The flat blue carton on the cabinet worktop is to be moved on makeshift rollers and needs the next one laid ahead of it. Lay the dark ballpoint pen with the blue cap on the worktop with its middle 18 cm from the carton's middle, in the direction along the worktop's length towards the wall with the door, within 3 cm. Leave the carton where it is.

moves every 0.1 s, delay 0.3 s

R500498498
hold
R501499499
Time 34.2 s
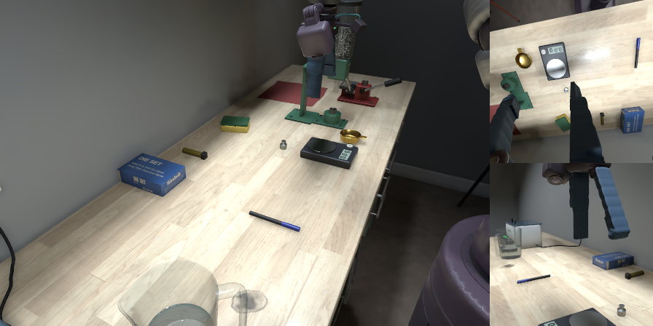C532 R547587471500600500453500412116e571491420

R501499499
Re500496502
hold
Re499493503
R501500498
Re499491502
hold
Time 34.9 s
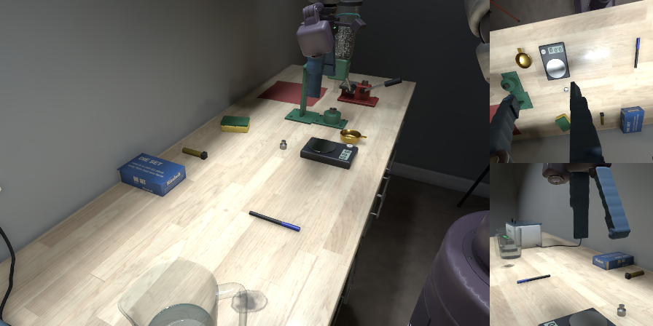C532 R547588471500600500453500412116e571489421

Re498491503
Re498490504
Re498487505
Re499489505
Re498490504
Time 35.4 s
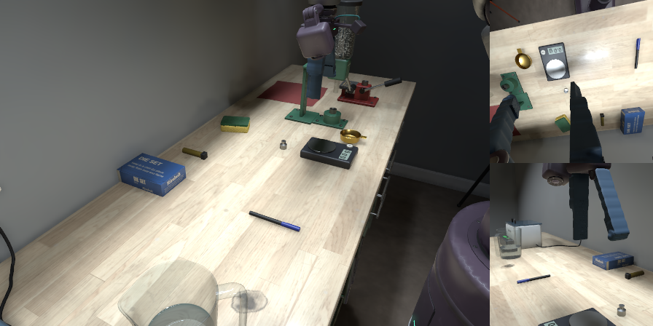C532 R547587471500600500453500412116e571485422

Re498492503
Re497489504
Re498488506
Re498489506
Re498490506
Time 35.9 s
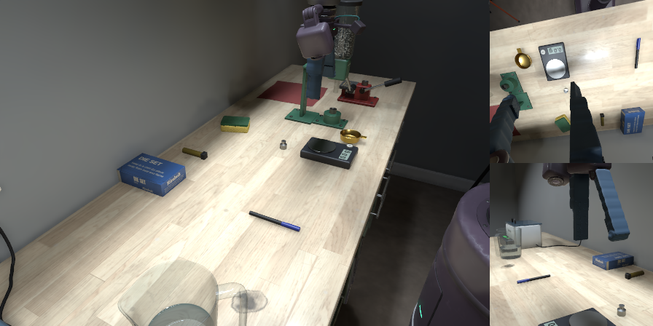C532 R547588471501600500453500412116e570479425

Re498490505
Re498490505
Re497490506
Re497491505
Re498492506
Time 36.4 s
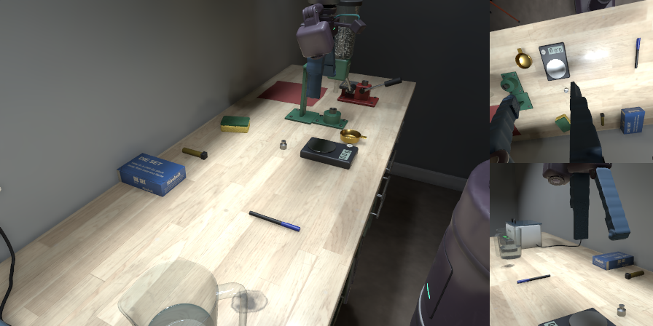C532 R547588471501600500453500412116e569474428

Re497491506
Re496491505
Re498492505
Re498493505
R501498498
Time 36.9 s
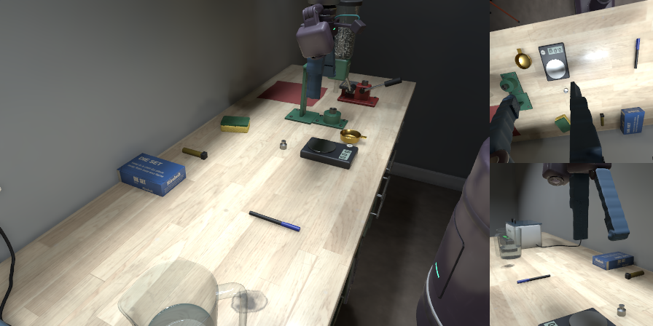C532 R547588471500600500453500412116e567469431

Re497495503
hold
Re498495503
Re498497502
R501496498e497494503
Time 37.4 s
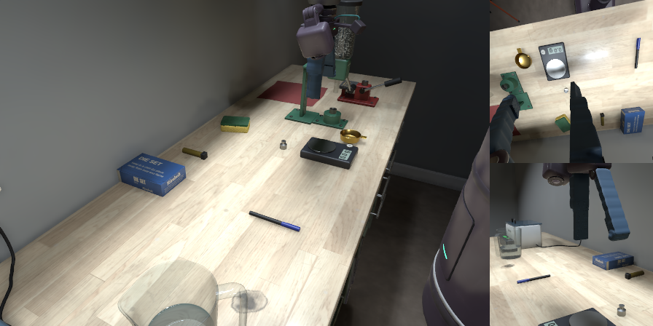C532 R547588471500600500453500412116e567467433

Re499496503
hold
R501498499
hold
hold
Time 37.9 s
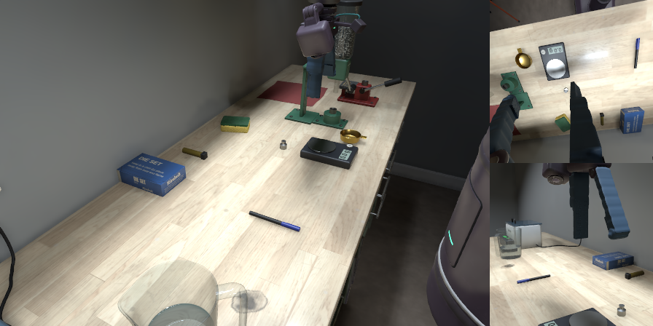C532 R547587471500600500453500412116e566465434

hold
R494504488501501503486
R487511476502502507472
R482515467503502510500
R479518460504502512474
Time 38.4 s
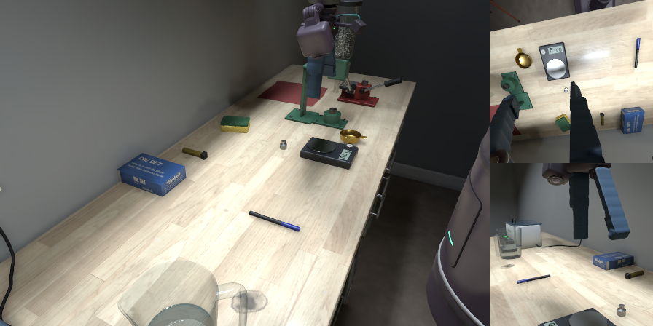C532 R547588470500600500453500412116e566465434

R477519457504502513500
R476517457503502513483
R475516457503502514500
R475516457503502515482
R475517457502502515500
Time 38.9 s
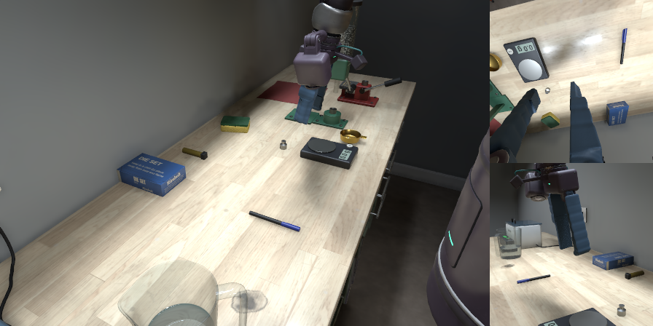C532 R534599449479598508450496414065e569468427

R476517458502501515482
R476518456503501516500
R475519457503502517482
R475522458503502518500
R476523461503502519500
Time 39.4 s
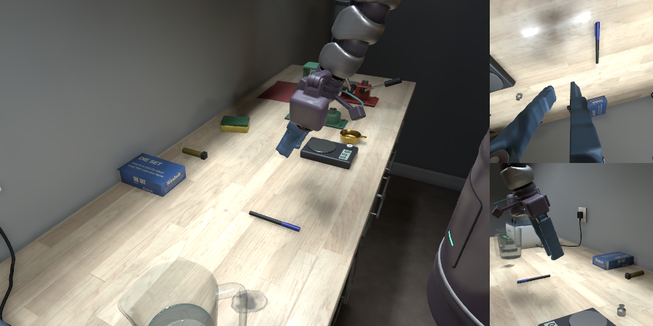C532 R522608429459590514449490415033e571478424

R481523468503502518500
R485521474502502517500e525575499
R490518481502501514500e523563498
R496514488502500510500
R498507493501500506500
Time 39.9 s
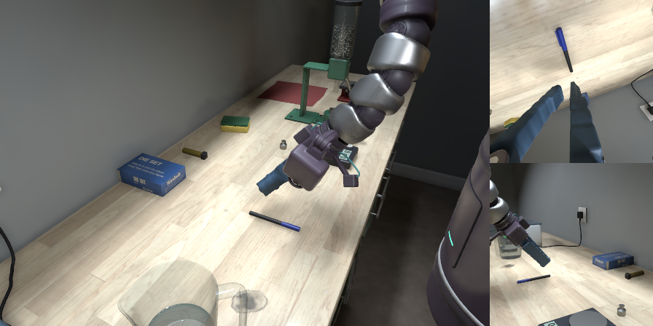C532 R510622409433571521450478416019e577518423

hold
hold
hold
hold
hold
